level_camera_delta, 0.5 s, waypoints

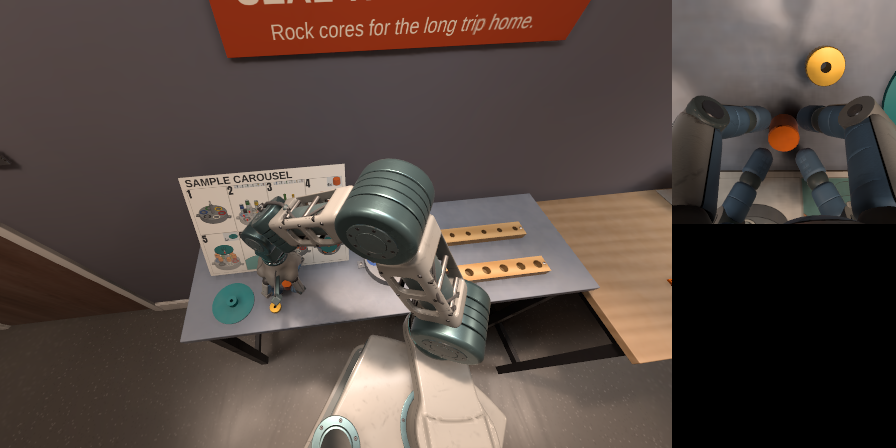R -141 682 274, 0 100 0, -79 0 62, 40, tips 0 -29 157, 29 0 158, 0 30 157, -29 0 157. Base. Head 31 55. Camera 714, 0 82 57, 100 0 0

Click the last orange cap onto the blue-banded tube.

R501506500500500500492t500504500i494500500m500495500r504500500
